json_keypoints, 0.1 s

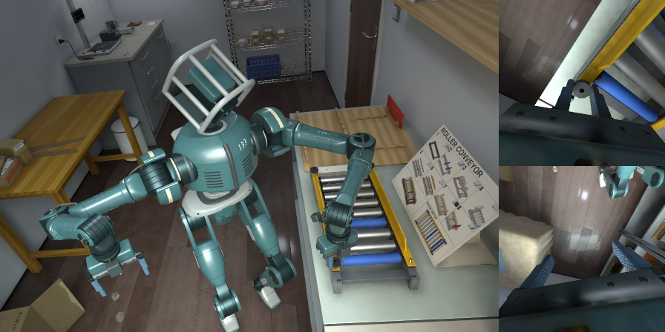R 278 -420 202, 0 0 -100, 0 100 0, 110. L 488 148 87, -1 -1 -100, 11 99 -1, 30. Base. Camera 964 -299 972, -73 32 -61, 48 87 -12
{"right": {"points": [278.3, -419.8, 321.6, 278.4, -484.8, 201.6, 278.4, -354.8, 201.7]}, "left": {"points": [489.8, 148.8, 207.5, 491.1, 173.1, 87.3, 485.6, 123.0, 87.7]}, "base": [0.0, 0.0, 0.000]}

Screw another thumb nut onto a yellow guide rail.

{"right": {"points": [278.5, -419.8, 321.7, 278.5, -484.8, 201.7, 278.5, -354.8, 201.7]}, "left": {"points": [489.8, 148.7, 206.5, 492.0, 180.5, 86.3, 484.8, 115.5, 86.7]}, "base": [-0.2, 0.1, 0.000]}
